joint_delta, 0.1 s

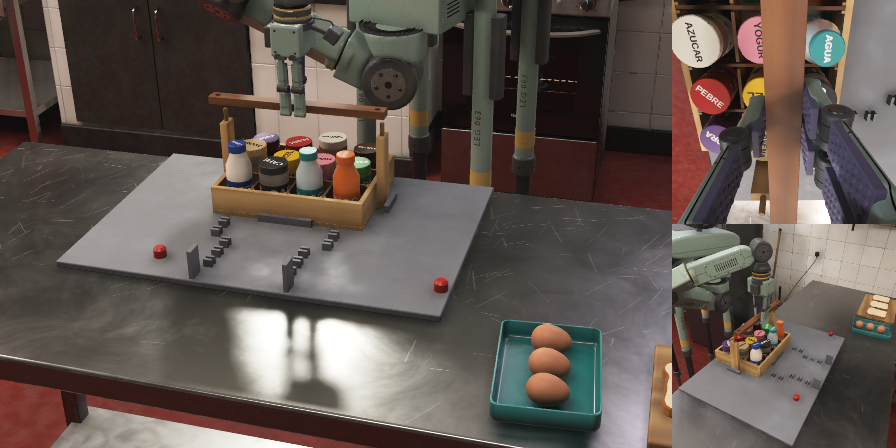R joints 70 114 -53 117 -51 107 -43, 548 -8 1084, 1 0 -100, 97 25 1, 23. Torso joints 613. Base. Camera 1924 971 1738, -74 -49 -47, -54 84 -3

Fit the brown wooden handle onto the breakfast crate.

R525487519534517502513489
